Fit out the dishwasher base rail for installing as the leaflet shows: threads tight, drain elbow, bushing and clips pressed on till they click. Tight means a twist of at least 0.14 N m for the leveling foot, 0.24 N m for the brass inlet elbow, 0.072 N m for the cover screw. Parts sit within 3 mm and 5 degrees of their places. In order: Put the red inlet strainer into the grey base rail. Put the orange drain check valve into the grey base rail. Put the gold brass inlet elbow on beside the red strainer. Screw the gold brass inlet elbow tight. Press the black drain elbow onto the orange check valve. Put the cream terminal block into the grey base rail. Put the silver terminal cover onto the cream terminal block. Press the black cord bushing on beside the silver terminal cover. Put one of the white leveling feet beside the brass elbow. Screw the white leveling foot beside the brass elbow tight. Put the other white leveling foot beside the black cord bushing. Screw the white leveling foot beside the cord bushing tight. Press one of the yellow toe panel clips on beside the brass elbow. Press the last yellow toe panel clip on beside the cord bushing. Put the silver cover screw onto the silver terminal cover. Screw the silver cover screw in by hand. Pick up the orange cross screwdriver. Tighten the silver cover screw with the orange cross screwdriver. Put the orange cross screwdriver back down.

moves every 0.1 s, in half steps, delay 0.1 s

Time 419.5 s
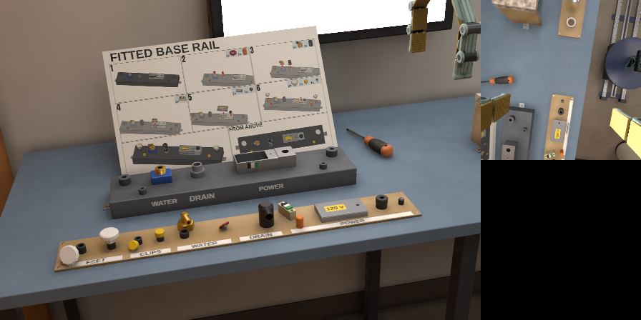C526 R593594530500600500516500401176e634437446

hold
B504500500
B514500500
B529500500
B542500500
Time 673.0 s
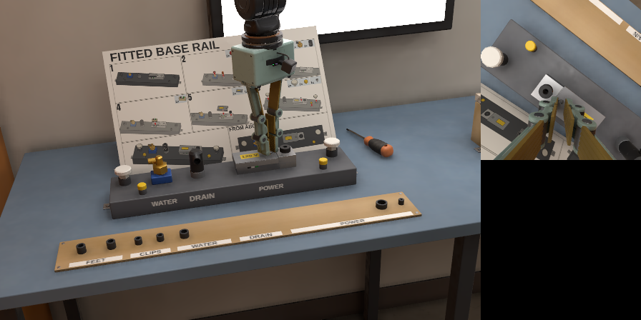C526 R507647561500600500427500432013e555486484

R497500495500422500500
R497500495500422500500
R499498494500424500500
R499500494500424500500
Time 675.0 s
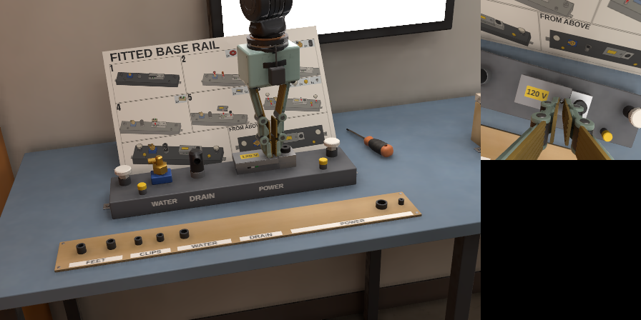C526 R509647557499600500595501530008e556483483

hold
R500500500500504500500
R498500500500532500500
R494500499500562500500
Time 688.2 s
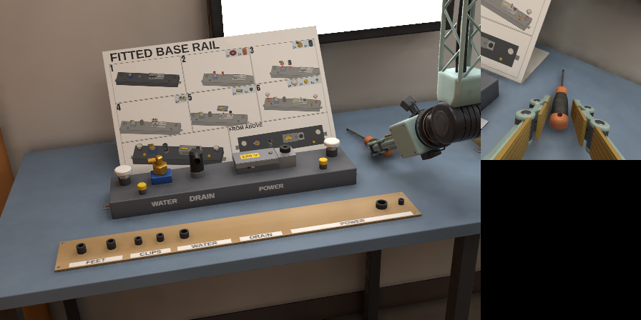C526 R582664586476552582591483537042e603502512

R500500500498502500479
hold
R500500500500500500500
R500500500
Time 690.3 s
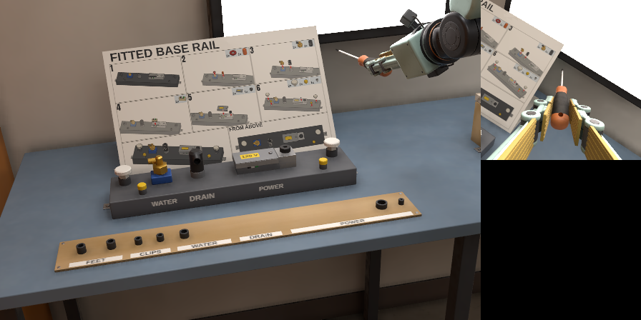C526 R577606584473541587583465543031e606460479

R434436473508460446500
R427468471505454440500
R427488469504450437500
R427500471504448437500
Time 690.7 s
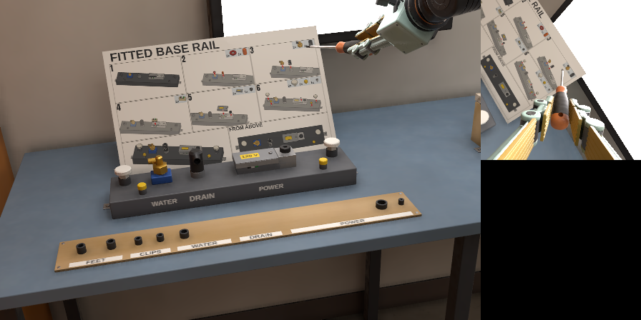C526 R563595578466550580547435560031e604447462

R429500470504448437500
R429500470505446440500
R429498470505446440500
R431500470507444442500
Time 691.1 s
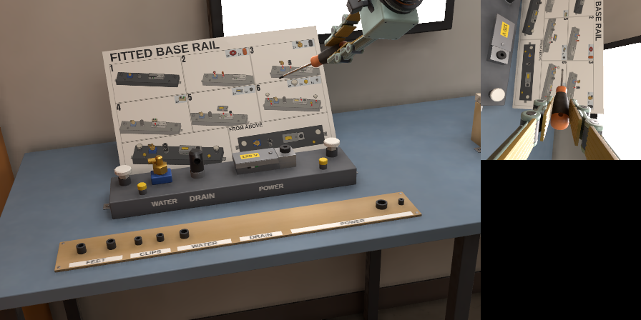C526 R548595572464564568488424564031e599443454

R431500470507444442500
R433498471508444444500
R431500470508442444500
R432502473508442444500
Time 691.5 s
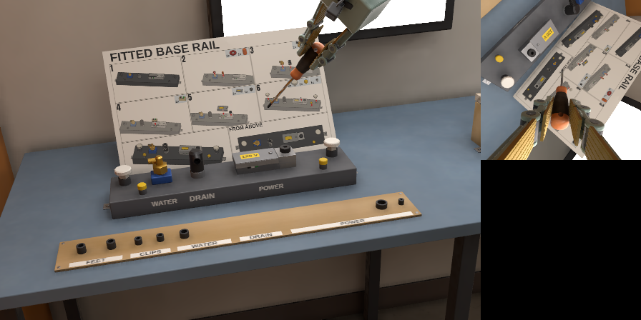C526 R533595566468575558434439543031e592441448

R432502473508442444500
R435504471508444446500
R438504474505446450500
R444510477504450454500
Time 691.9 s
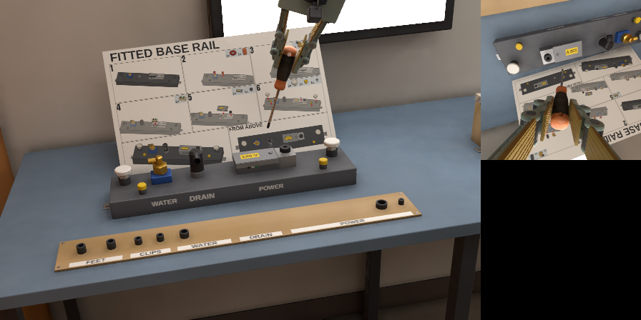C526 R519596560479584551404472505031e582442445

R451516481503456460500
R466522486502468472500
R479524491500482484500
R493516496499492496500
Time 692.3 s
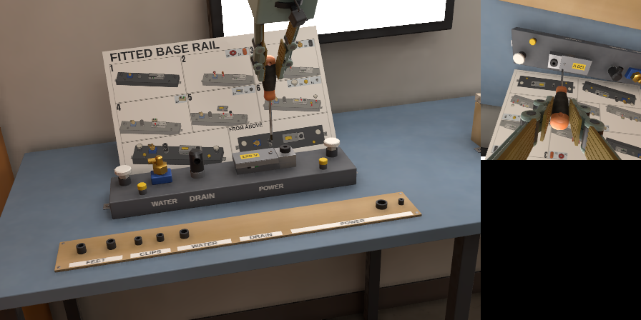C526 R510600556488587547403499477031e572446445

hold
hold
hold
R500514500500500502500
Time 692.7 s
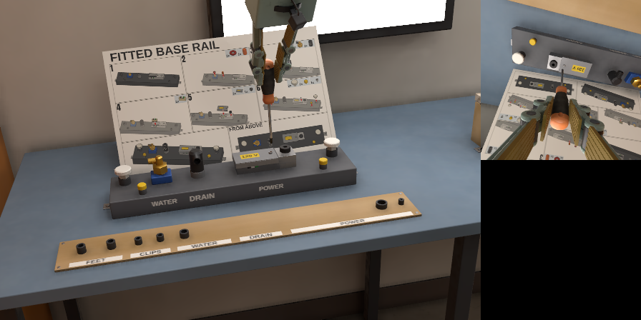C526 R510601556487588546403499475031e571447446

R498524498
R498526500499500504500
R500518500
R502512500
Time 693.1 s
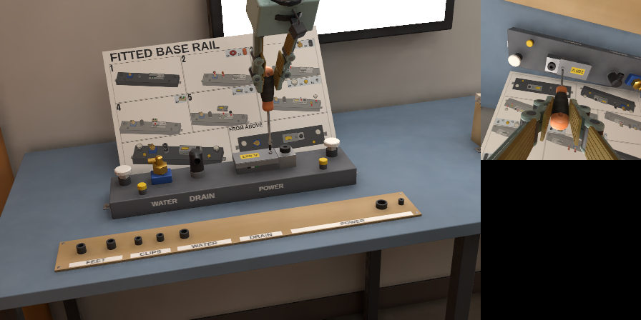C526 R510605556486588546403498475031e570448448

R500512500
hold
hold
hold
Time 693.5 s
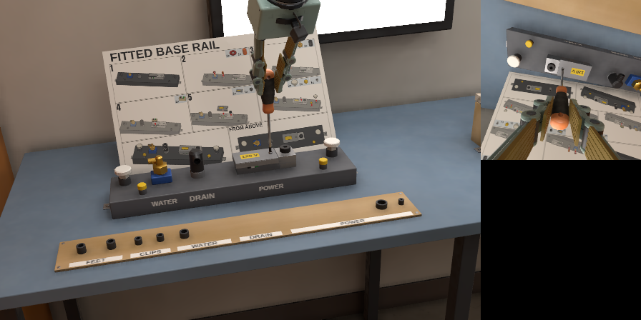C526 R510607556486588546403498475031e570449449

R498506500498514500500
R496506499498530500500
R492506498498536500500
R494506499500536500500
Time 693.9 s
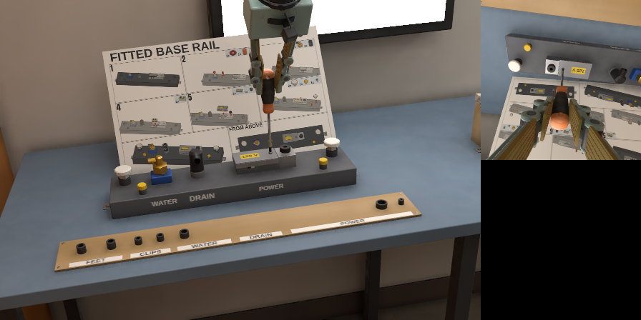C526 R509607556493588547401498488031e567449449

R494506499500534502500
R496506499500536502500
R496506501500536502500
R496506501500534502500
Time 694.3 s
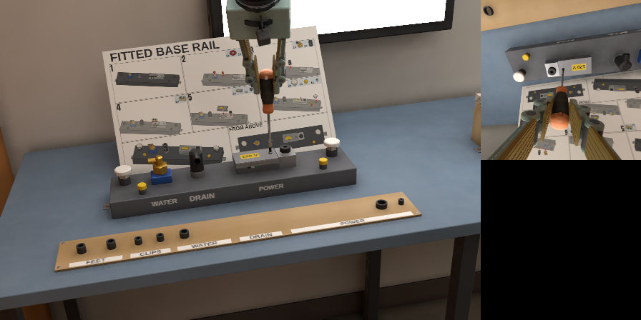C526 R508607555506588548401499515031e560453448

R495506503499534504500
R495506503501536504500
R495506503502536502500
R495506503502536502500
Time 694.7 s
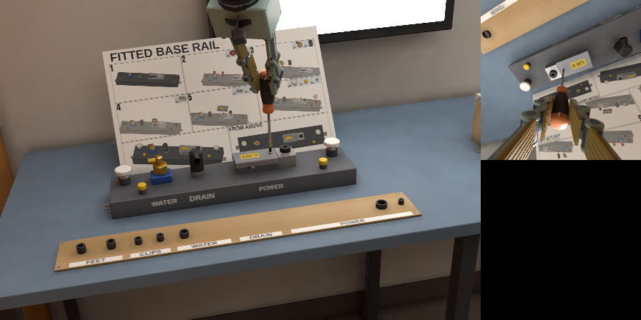C526 R507607556518588544408499540031e554457450

R497506503501536504500
R497506503501536504500
R497506505503536503500
R495506505503536503500
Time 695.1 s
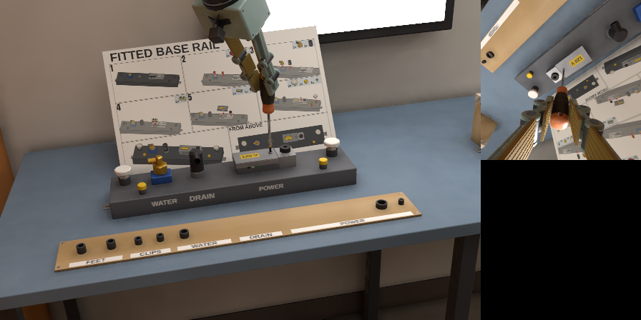C526 R506607556529588537422499562031e548463454

R497506505503536503500
R497506505503534503500
R499506504504522501500
R500506502506508501500
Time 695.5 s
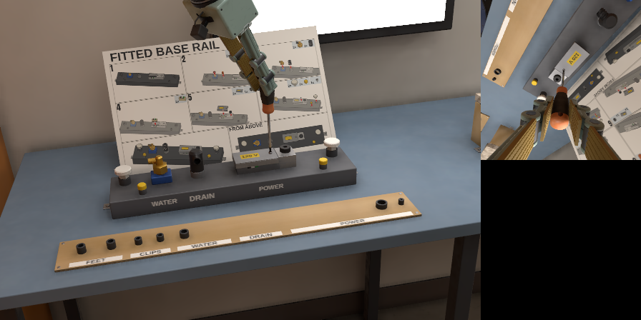C526 R505606557537588528439500579031e543470459

hold
hold
R499506506502516500500
R498506508504532501500
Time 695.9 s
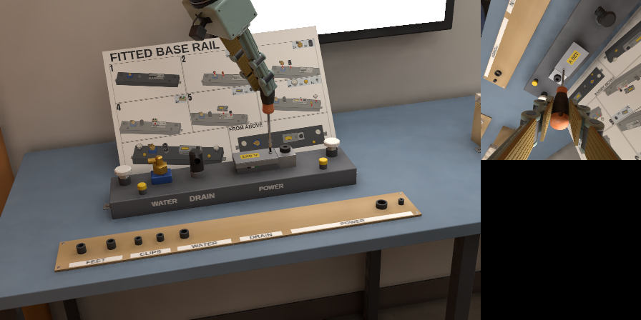C526 R505607557538588529441499581031e542471459

R498506508504540501500
R499506506504538501500
R501506504505524503500
hold
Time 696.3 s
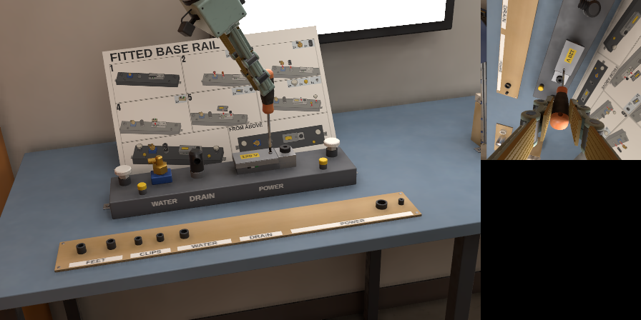C526 R504607558544588517463500593031e539478465

R502506500
hold
R499506504502506500500
R500506500504518501500
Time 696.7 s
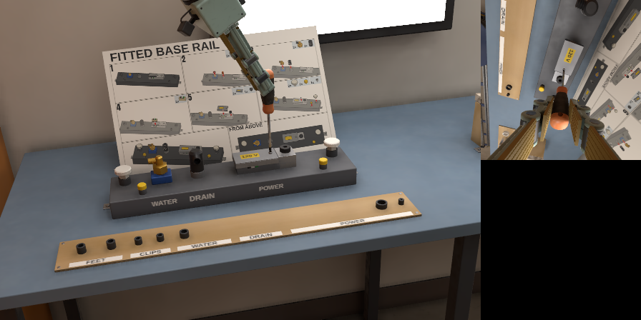C526 R505607558544588518464499593031e539479465

R499506496504530501500
R501506496502524500500
R501506496
hold
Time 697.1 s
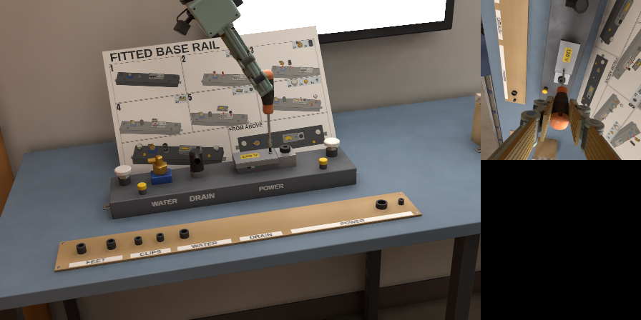C526 R504607557546588513476498597031e537482467

hold
R500506502498520502500
R499506504498536502500
R498506508498544502500
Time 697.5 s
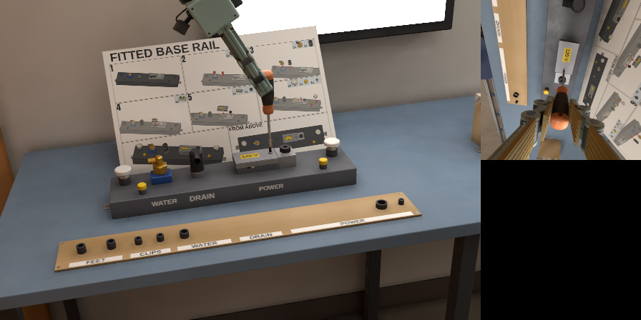C526 R504607557547588510484497599031e537483468

R501506506500544502500
R501506504502544500500
R501506504504540501500
R502506502502526500500
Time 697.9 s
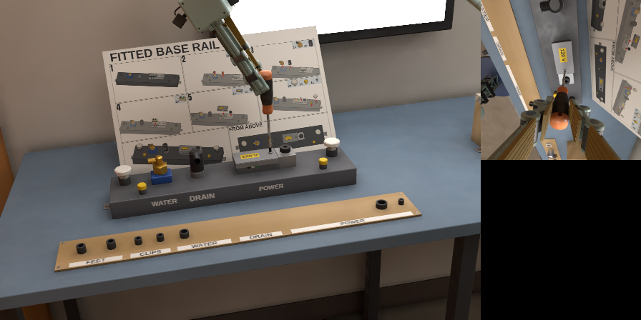C526 R504606559548588495513499599031e535494477

hold
hold
R500506500502506500500
R500506500502506500500
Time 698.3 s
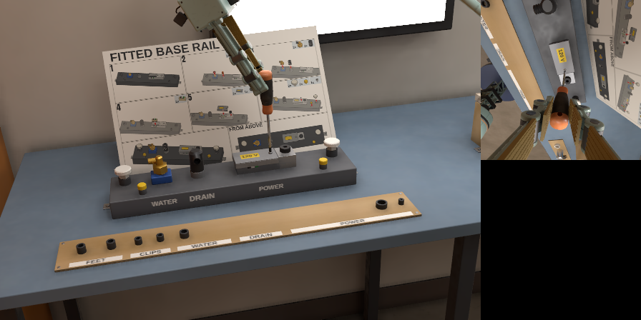C526 R504606559547588492519498598031e536496479

hold
hold
R502482502
R503456503503504503500
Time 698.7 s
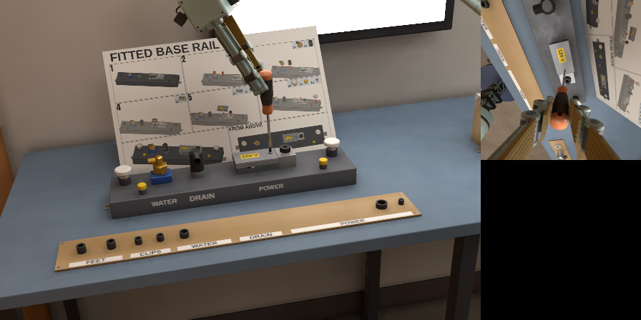C526 R504606559547588492519498598031e536496479

R509416504510506508500
R518378504517506514500
R523396507522504521500
R540444515521502523500
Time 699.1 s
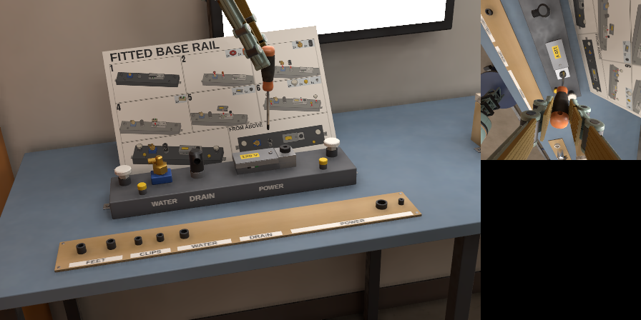C526 R506590560539592499523492597031e542484474

R547464517521504525500
R549474517522504530500
R553486518524506530500
R556492517524508530500
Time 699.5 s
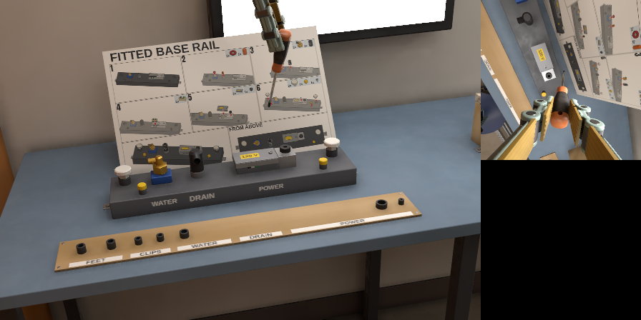C526 R516584564522597513528481594031e559463463

R556496517526508530500
R557498519526508530500
R557498519524510530500
R557498519522512530500
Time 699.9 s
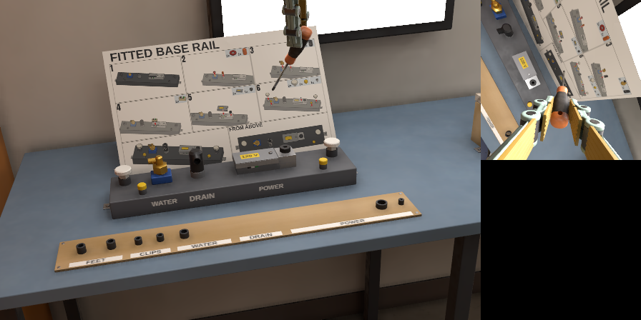C526 R528583568502595531539471587031e577448453

R557500519523512528500
R557498519524512528500
R555500519524514528500
R558500517525514526500
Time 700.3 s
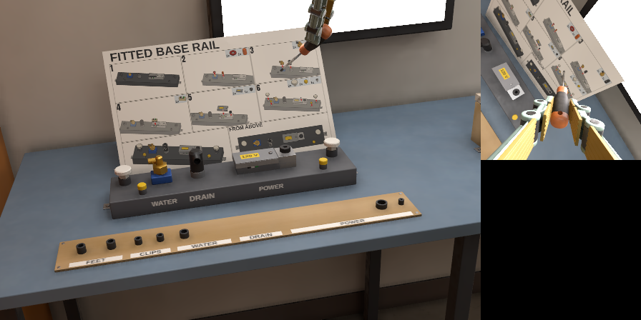C526 R540583572485587548554466577031e590440446

R557500519523514524500
R557500519523514524500
R557500521523514526500
R561498522523514526500
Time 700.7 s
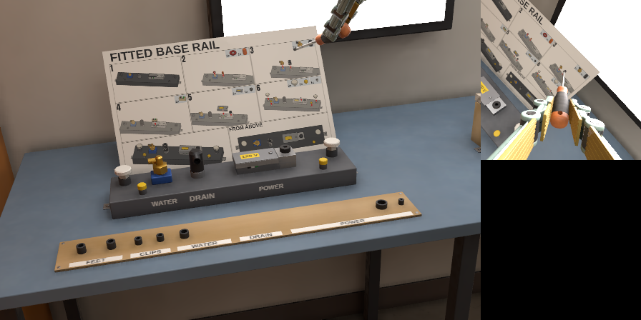C526 R551583576476573564568465565031e598437443

R559500519523514524500
R557500521524516522500
R559504521524516522500
R559510521524516522500
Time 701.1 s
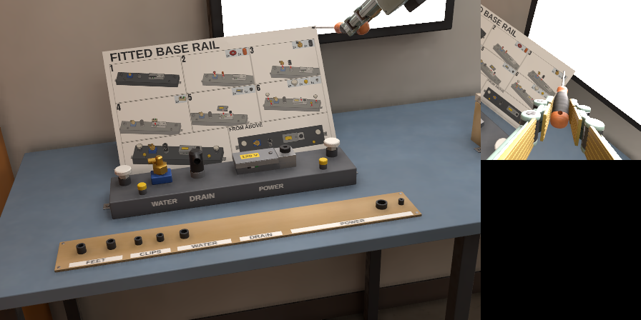C526 R564582580471556578580469552031e604438447

R555532519522514519500
R551562518517514516500
R543590518510512512500
R532606513504510509500
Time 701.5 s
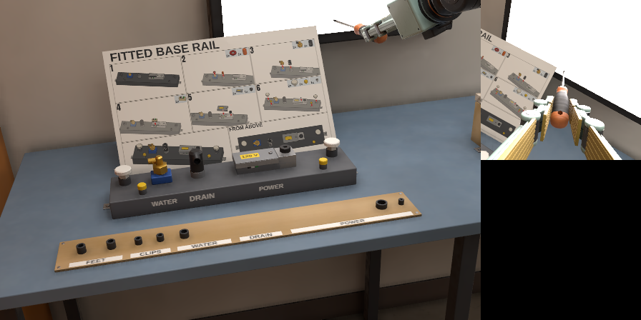C526 R575591584472541587588475540031e607446461

R523612507499508506500
R517612506495504503500
R511606505494504501500
R510604502492502500500
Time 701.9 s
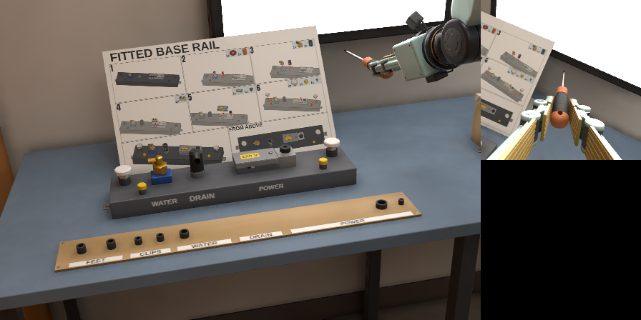C526 R580614585474541588591479536031e606463482

R506602501490502500500
R506600501490502500500
R504598501490502498500
R504594499492502498500
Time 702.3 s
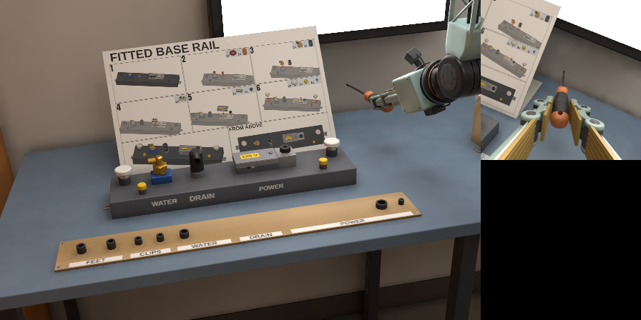C526 R581635586476546585591481536031e605478496

R502588498492500500500
R500580498492500500500
R500568498492500498500
R500554500
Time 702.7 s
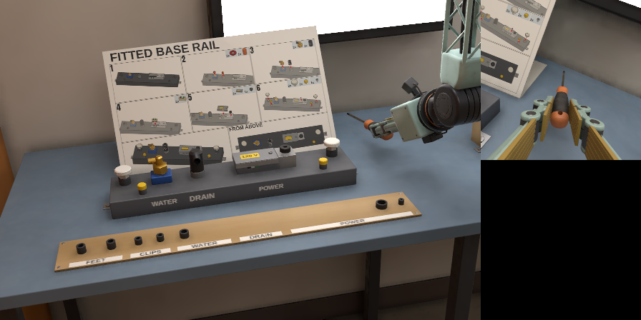C526 R582654586476550583591483537031e603492507

R502540498496500499500
R500526500
R500518498
R500516500
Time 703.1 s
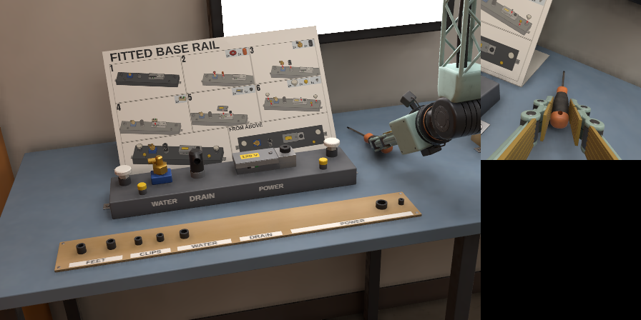C526 R582661586476552582591483537031e603499511

R500510500
hold
R500502500
hold
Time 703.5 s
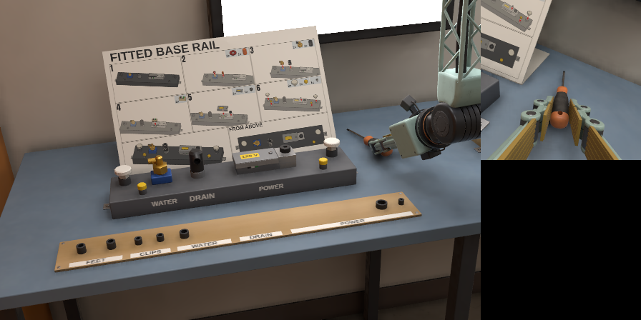C526 R582663586476551582591483537031e603502512

R500502500498500500512
hold
hold
hold
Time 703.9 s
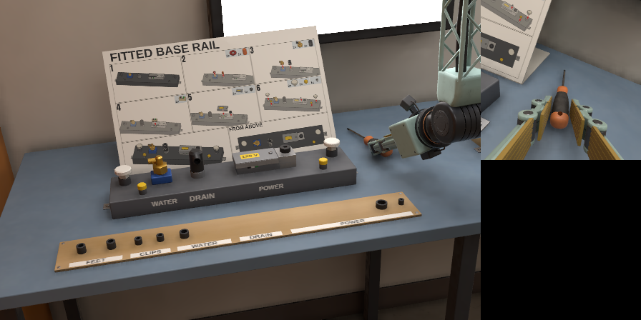C526 R582663586476552582591483537043e603501512

hold
R500484500
R500464500
R500438498
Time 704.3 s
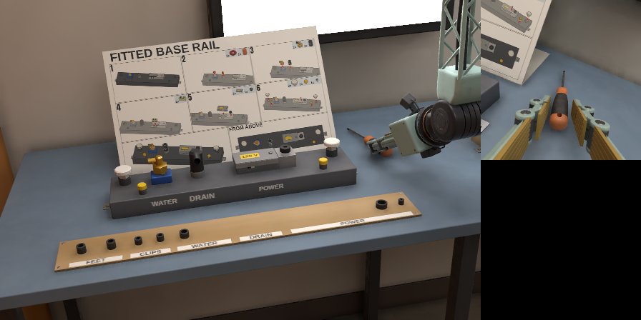C526 R582661586476552582591483537043e603500512

R500420500
R500410500
R500414500
R500432502
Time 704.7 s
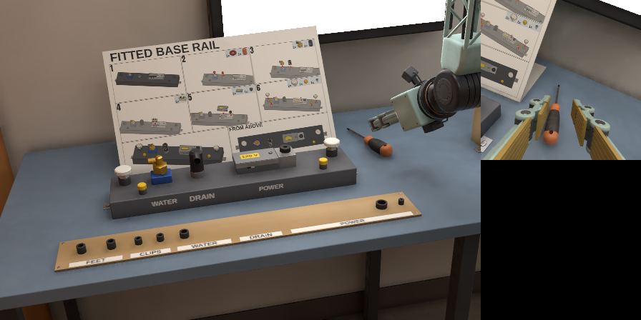C526 R582644586476552582591483537043e604486502

R500454502
R500476502
hold
hold
